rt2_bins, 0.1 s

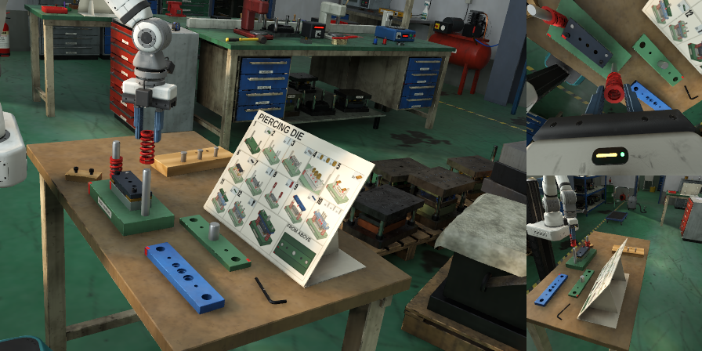R 413 -247 237, 0 0 -100, 78 -63 0, 34. Base. Camera 40 -1428 652, 47 80 -37, 88 -46 11

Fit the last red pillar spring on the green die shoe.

0 128 128 126 128 128 128 254 128 128 128
